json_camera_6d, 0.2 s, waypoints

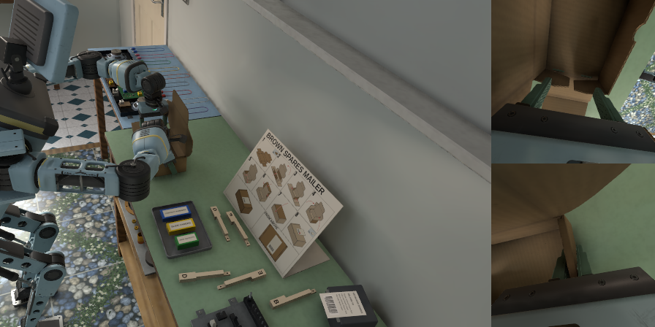R -283 23 1549, 19 68 71, 43 59 -68, 14. L -382 -144 1647, -14 79 60, -89 16 -42, 80. Base. Camera 1017, 14 -78 -61
{"right": {"position": [-0.283, 0.023, 1.549], "rotation": [0.884, -0.431, 0.179, 0.427, 0.592, -0.683], "gripper": 0.014}, "left": {"position": [-0.382, -0.144, 1.647], "rotation": [0.425, 0.596, -0.681, -0.894, 0.161, -0.418], "gripper": 0.080}, "base": [0.000, 0.000, 0.000]}

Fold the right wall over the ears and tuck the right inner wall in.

{"right": {"position": [-0.284, 0.020, 1.548], "rotation": [0.845, -0.531, 0.063, 0.426, 0.597, -0.680], "gripper": 0.011}, "left": {"position": [-0.385, -0.133, 1.657], "rotation": [0.424, 0.598, -0.680, -0.893, 0.149, -0.425], "gripper": 0.081}, "base": [0.000, 0.000, 0.000]}
